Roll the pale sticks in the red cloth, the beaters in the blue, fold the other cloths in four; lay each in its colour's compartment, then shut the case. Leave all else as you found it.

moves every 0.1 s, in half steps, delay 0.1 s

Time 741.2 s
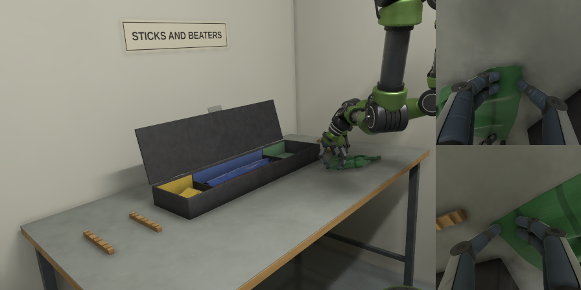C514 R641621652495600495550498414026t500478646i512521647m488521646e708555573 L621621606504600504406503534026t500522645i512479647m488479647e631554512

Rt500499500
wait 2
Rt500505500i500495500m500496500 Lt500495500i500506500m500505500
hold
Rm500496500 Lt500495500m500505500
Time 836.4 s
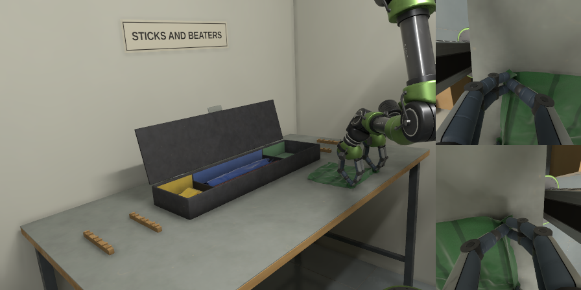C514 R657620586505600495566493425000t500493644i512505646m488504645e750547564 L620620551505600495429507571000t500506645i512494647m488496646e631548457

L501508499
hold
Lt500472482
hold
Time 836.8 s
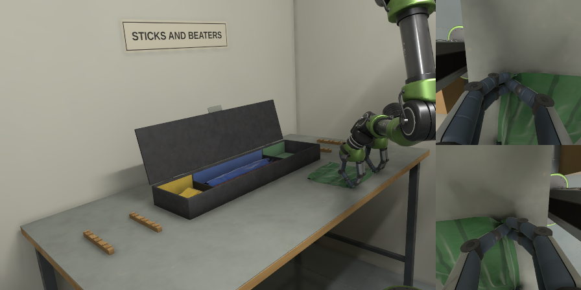C514 R657621586500600500566500425000t500493644i512505646m488504645e752546566 L620621551500600500429500571000t500505645i512494647m488496646e629547455

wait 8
R501502499t500526484i500479488m500481489 Lt500473483i500522488m500520489
Rt500514491i500490494m500492495 L501502499t500485490i500511493m500509494
R503502497t500494499i500509499m500510500 L503502497t500507498i500492498m500490499
R504500496t500480501i500521501m500517501 L503502495t500519500i500480500m500480500
R506500495t500477502i500523501m500524502 L505500493t500524501i500478501m500476501
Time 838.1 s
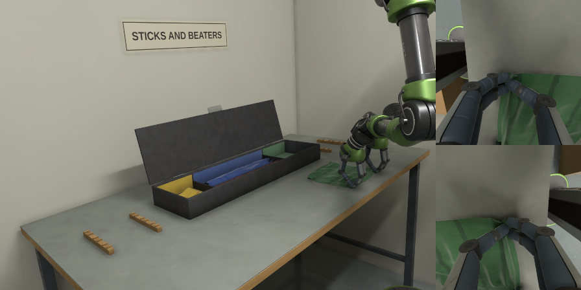C514 R658622586500600500566500425006t500488644i512511645m488510645e753546567 L620622551500600500429500571005t500511643i512489645m488489645e628547454

R506498495t500482502 L505500493t500519502m500482502
R506500495t500490501i500511501m500511501 L506500495t500513501i500489501m500488501
R504502496t500496500i500507500m500506500 L504502496i500492501m500493501
R503500495t500499500i500501500m500502500 L504502496t500505501i500495501m500494501
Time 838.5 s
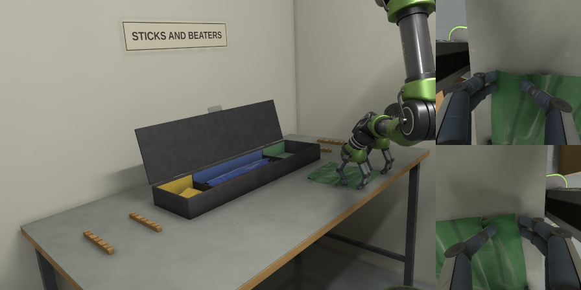C514 R659622585500600501566500425042t500470645i512530647m488528647e754545567 L621622550500600500429500571041t500530645i512471647m488472646e627546454

R503500495i500498500m500501500 L504502496t500498500i500502500m500501500
R505500493t500501500i500497500m500499500 L505502493t500491498i500509498m500506499
Rt500502500 L505502493t500484496i500514497m500511498
R506500495 L505502493t500483495i500514496m500512497
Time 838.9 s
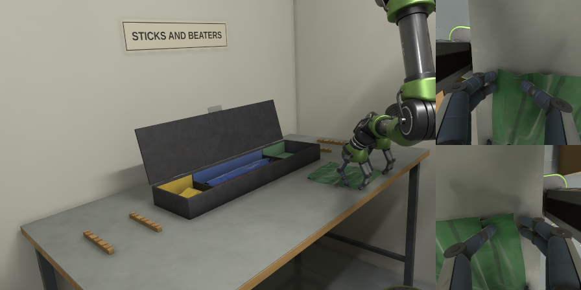C514 R659622584500600500566500425040t500470645i512528647m488528646e754545568 L622622549500600500429500571034t500526644i512475646m488475646e627546453

R504500496i500499500 L504500496t500491498i500508499m500508499
R504500496t500502500i500498500m500498500 L504500496t500511503i500491502m500492502
R502500496t500506499i500495499m500496499 Li500489503
Rm500496499
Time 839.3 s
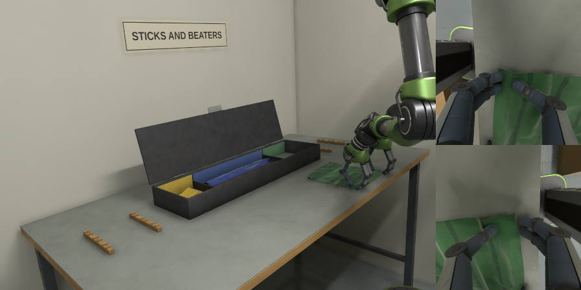C514 R660622583500600500566500425035t500473645i512526646m488526646e755545569 L623622548500600500429500571028t500523644i512478645m488478645e626546453

Rt500503499 Li500494501m500494501
Rt500496501i500503501m500503501 Li500495501m500496501
Lm500496501
Lt500501501i500496501m500496501
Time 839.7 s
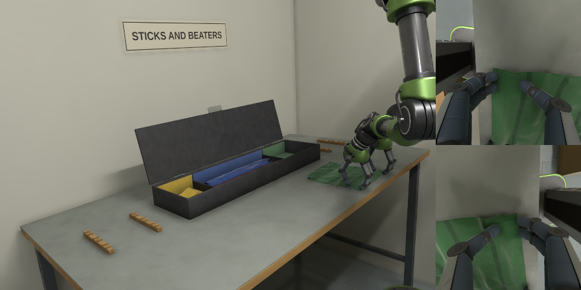C514 R660622583500600500566500425033t500475645i512524646m488525646e755545569 L623622548500600500429500571036t500527645i512474646m488474646e626546452

Lm500496501
Rt500498500 Li500497501
hold
Li500497501m500497501
Ri500501500 Lt500502500
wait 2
R500496500 L500496497i500498501
R500488500m500501500 L500490497
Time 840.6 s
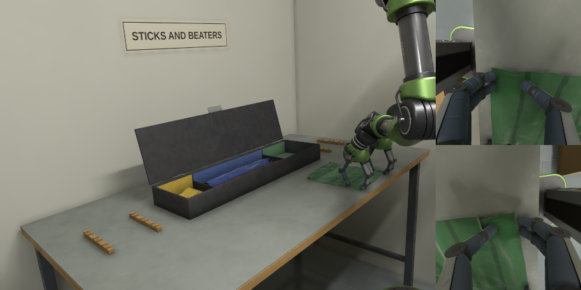C514 R660622583500600500566500425038t500471645i512527647m488526647e755545569 L623621548500600500429500571039t500529646i512472647m488472647e626546453

R500478500 L501480499
R500470500t500501500 L500472500t500499500i500501500m500501500
R497464503 L498464504i500502499m500502499
R494462508 L493462507
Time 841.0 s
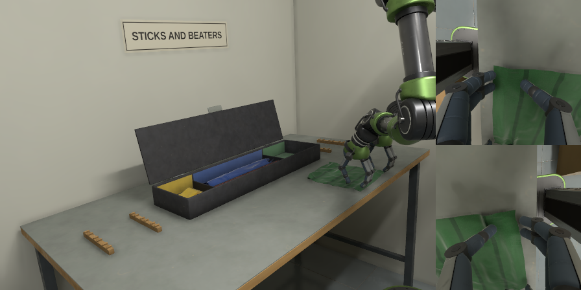C514 R660618583500600500566500425039t500472645i512527647m488527647e756544569 L623618548500600500429500571041t500529646i512471647m488471647e626545452

R483462517 L485460519
R474464528 L476462530m500501500
R465466533 L468466536
R462468539 L465468539
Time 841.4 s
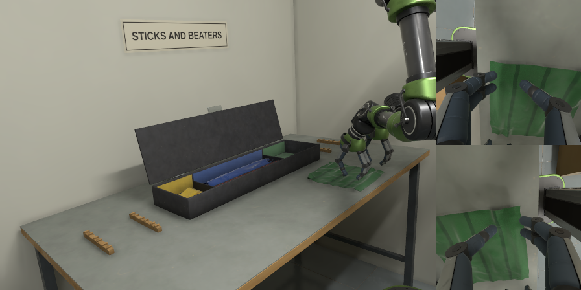C514 R656611587500600500566500425038t500472645i512527647m488527647e753546565 L619611552500600500429500571038t500528646i512473647m488473647e630547454

R462468539 L464468540
R459468539 L465468542
R461468537 L465468542
R461468537 L463468543
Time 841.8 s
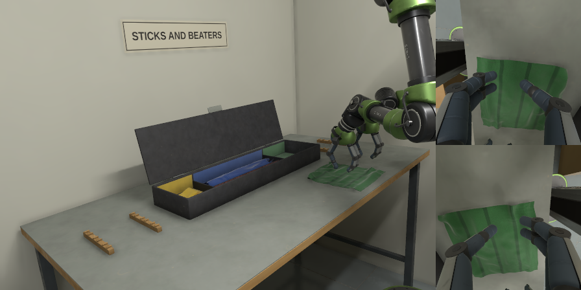C514 R650606593500600500566500425038t500472645i512527647m488527647e747548562 L614606558500600500429500571038t500528646i512473647m488473647e633549459

R462468539 L464468540
R462470539 L464470540
R468474533 L471474534
R476480524 L479480527
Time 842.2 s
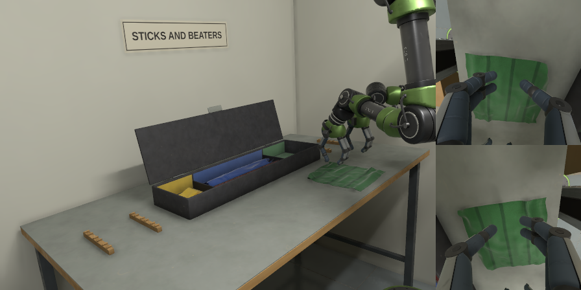C514 R644601599500600500566500425038t500472645i512527647m488527647e739551561 L607601565500600500429500571038t500528646i512473647m488473647e635552467

R485488513 L489488515
L495492507
hold
R501498499
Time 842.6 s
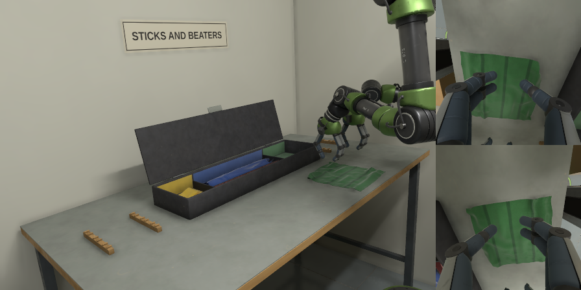C514 R641599602500600500566500425038t500472645i512527647m488527647e734552562 L605599568500600500429500571038t500528646i512473647m488473647e635553472

hold
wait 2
R501508499t500498500i500502500m500501500 L501510499t500501500i500499500m500498500
R503520497500498500500 L503522497
R502538496 L504538496
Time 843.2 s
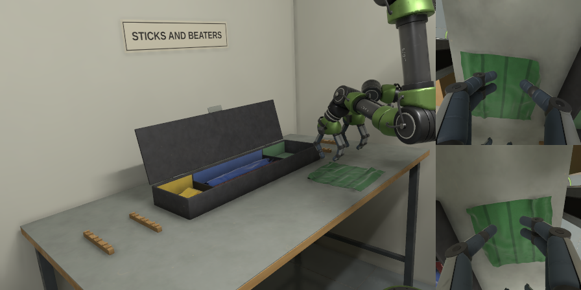C514 R641599602500600500566500425038t500472645i512527647m488527647e734552562 L605599568500600500429500571038t500528646i512473647m488473647e635553472

R502548496500496500500 L506548495t500501500
R502554496500496500500 L506554495
R503554497500494503500 L506554495500502500500
R503550497 L507550496
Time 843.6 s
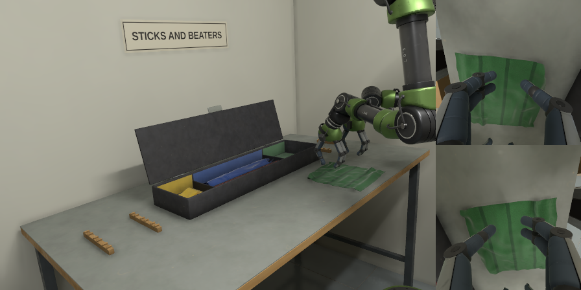C514 R641608602501600500568500426041t500470645i512529647m488528647e735552562 L606608568500600500429500571041t500529646i512472647m488471647e635552471

R503546497500496500500 L506546498
R503540497500498500500 L504540496
R503534497500498500500 L503534497
R503528497 L503528497
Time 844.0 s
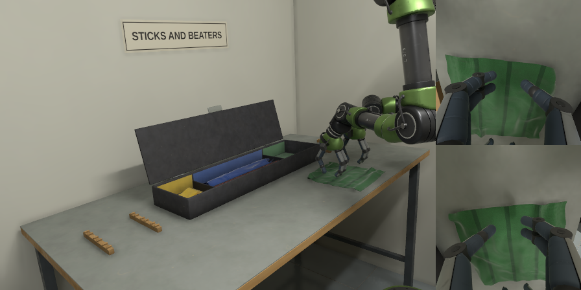C514 R642615601500600500569500428041t500470645i512529647m488528647e735552561 L607615567500600500430500571041t500530646i512472647m488471647e635552470

R501524499 L501524499
R501522499 L501520499
R500518500 L500518500
R500514500 L501514499
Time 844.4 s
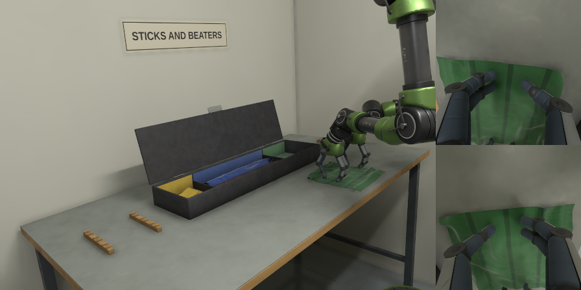C514 R642620601500600500569500428041t500470645i512529647m488528647e735552561 L607620567500600500430500571041t500530646i512472647m488471647e635552471

R501510499 L500512500
R501506499
hold
hold
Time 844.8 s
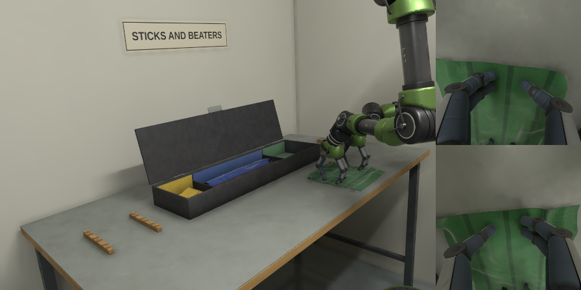C514 R642621601500600500569500428041t500470645i512528646m488528647e735552561 L607622567500600500430500571041t500530646i512472646m488471647e635552471

Rt500504500i500496500m500496500 Lt500496500i500504500m500504500
Rt500505500i500495500m500495500 Lt500495500i500505500m500505500
Lt500495500
Rt500505500i500496500m500495500 Lt500495500i500504500m500505500
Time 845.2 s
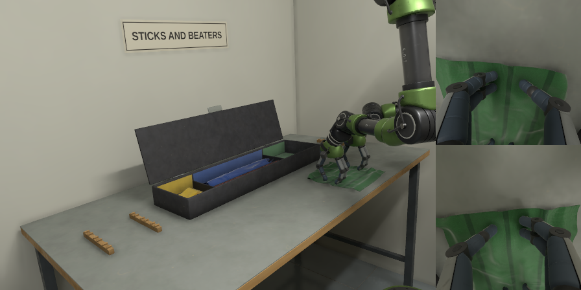C514 R642621601500600500569500428033t500474645i512525646m488524646e735552561 L607622567500600500430500571033t500525646i512475646m488475646e635553471

Rt500505500i500496500m500495500 Lt500495500i500504500m500505500
Rt500505500i500496500 Lt500495500i500504500
Rt500505500i500496500m500495500 Lt500495500i500504500m500505500
Rt500505500i500496500m500495500 Lt500495500i500504500m500504500
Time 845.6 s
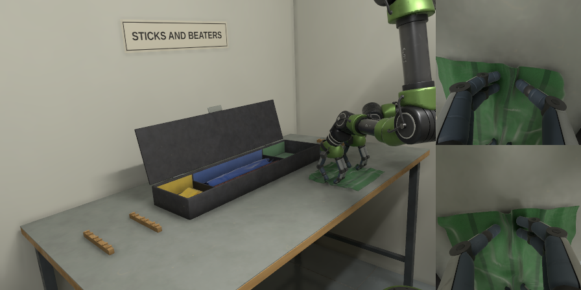C514 R642622601500600500569500428024t500479645i512521646m488519646e735552561 L607622567500600500430500571024t500520646i512479646m488479646e635553471

Rt500505500i500496500 Lt500495500i500504500m500504500
Rt500505500i500496500m500495500 Lt500495500i500504500m500504500
Rt500505500i500496500m500495500 Lt500495500i500504500m500504500
Rt500504500i500496500m500495500 L500502497500502500500t500495500i500504500m500504500
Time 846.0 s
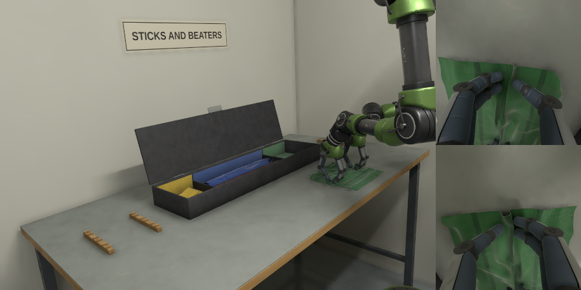C514 R642622601500600500569500428014t500484645i512517646m488515646e735552561 L607622567500600500430500571015t500515646i512483646m488483646e635553471

Rt500504500i500496500m500495500 Lt500495500i500504500m500504500
Rt500504500i500496500m500495500 Lt500495500i500504500m500504500
Rt500504500i500496500m500495500 L502502496500500500500t500495500i500504501m500504501
Rt500505500i500496500m500495500 Lt500494499i500504500m500505500
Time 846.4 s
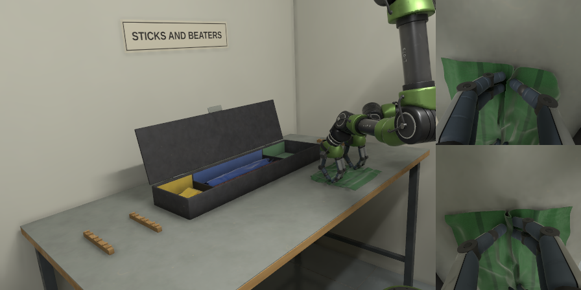C514 R642621601500600500569500428004t500489645i512512646m488509646e735552561 L607621567500600500430500572005t500510646i512488646m488487647e635552471

Rt500505500i500496500m500495500 Lt500494500i500505500m500505500
Rt500505500i500496500m500495500 Lt500494500i500506500m500506500
Rt500505500i500496500m500495500 Lt500499499m500506499
Rt500502500i500496501m500494500 Li500506500m500507499
